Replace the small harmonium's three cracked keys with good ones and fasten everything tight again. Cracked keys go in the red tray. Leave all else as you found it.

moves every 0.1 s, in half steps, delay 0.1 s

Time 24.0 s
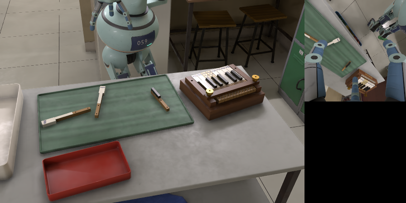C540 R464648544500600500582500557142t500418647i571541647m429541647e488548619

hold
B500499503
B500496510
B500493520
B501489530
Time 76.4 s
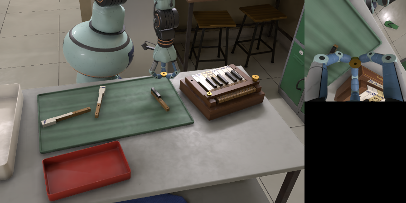C540 R515699524500600500588500548022t500480632i517509632m484508632e498559563

R488538513500534500500
R495532505500530500500
R497526504502526500500
R498518500500520500500
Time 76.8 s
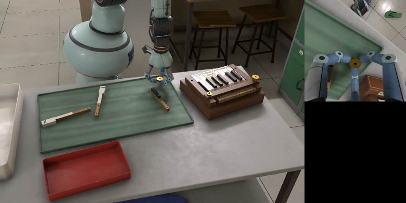C540 R513708527500600500598500522022t500480632i517509632m484508632e502564558

R498514500500514500500
R500508500
hold
hold
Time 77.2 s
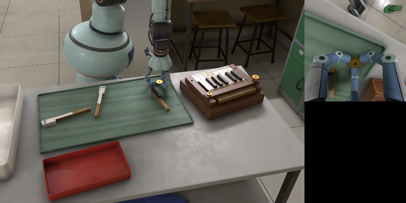C540 R512710527500600500599500513022t500480632i517509632m484508632e503566556

hold
hold
R500502500
Rm504499498
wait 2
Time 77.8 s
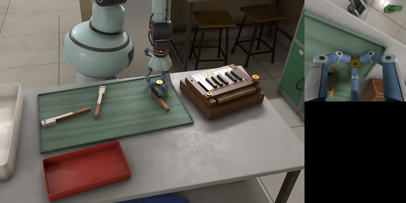C540 R512710527500600500599500514022t500480632i517509632m484509632e503566556

R500502500
R500504500
hold
hold
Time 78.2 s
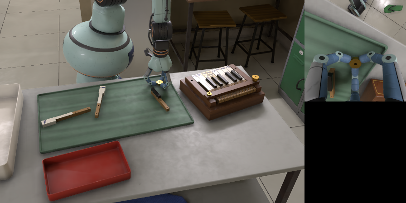C540 R512710527500600500599500514022t500481632i517509632m484509632e503566556

R500500500
hold
hold
hold
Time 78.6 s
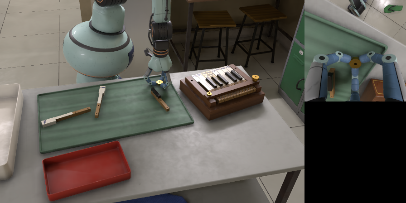C540 R512710527500600500599500514022t500480632i517509632m484509632e503566556

R500500500
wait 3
Rt500502499i497497498m503499499
Rt500501500i499499500m501500500
Rt500499500i501501500m499501500
Rt500496500i503502500m497502500
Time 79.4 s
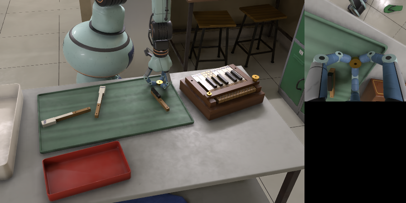C540 R512710527500600500599500514023t500480632i517509632m484509632e503566556

Rt500494500i505503500m495503500
Rt500494500i506503500m494503500
Ri504503500
Rt500497501
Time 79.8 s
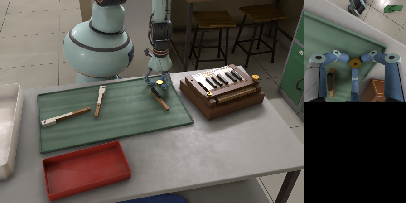C540 R512710527500600500599500514035t500474632i523513632m478512632e503566556

Rt500499501i501501501
Rm500501501
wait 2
R500492500500508500500t500499500i501501500m499501500
R502478500500518500500t500498500m498501500
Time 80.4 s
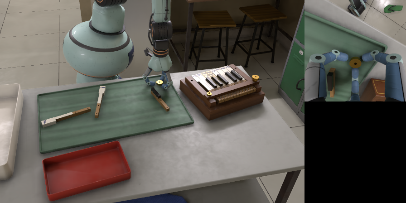C540 R512710527500600500599500511038t500473633i523514633m477513633e502565557

R504464499500526500500t500499500
R507456493500532500500m499500500
R521448481500536500500
R535444468500536500500
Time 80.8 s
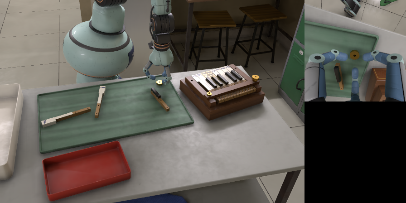C540 R515700525500600500599500488040t500472633i524514633m475514633e498560562

R542448461500536500500
R548452458500538500500
R553462455500538500500
R557472449500538500500
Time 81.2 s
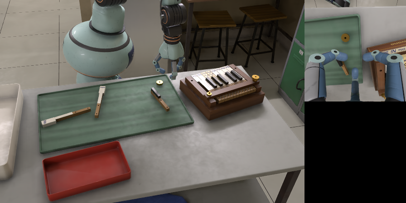C540 R524690517500600500593500464040t500472633i524514633m475514633e497558565

R558480445500536500500
R560482444500536498500
R560484446500538498500
R562484446500538500500
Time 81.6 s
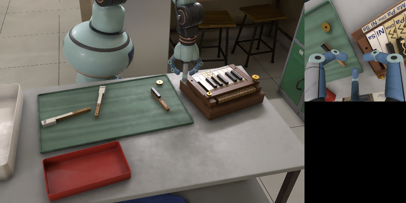C540 R536686505500600500579500439040t500472633i524514633m475514633e501563560

R559486450498536500500
R557486449498538498500
R555488449500536498500
R551492452500530500500
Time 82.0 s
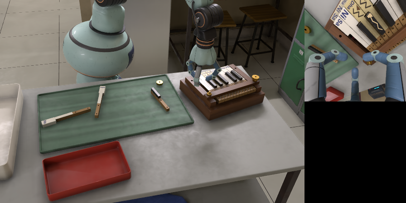C540 R549682494500600500558500419040t500472633i524514633m475514633e507570554

R539500463498524500500
R528504476498518498500
R514504488500510498500
hold
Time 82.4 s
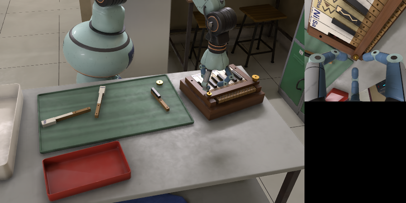C540 R557682486500600500544500410040t500472633i524514633m475514633e511578548

R500500500
hold
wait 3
R495510491t500506500i496497500m504498500
R492522485
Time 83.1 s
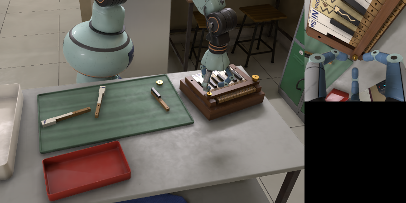C540 R557682486500600500544500410040t500472633i524514633m475514633e511578548

R491526489i496497500m504498500
R495524495t500503500i496498500m504498500
R498520498t500498500i499500500m501500500
R500518500t500501498i496498498m504498498
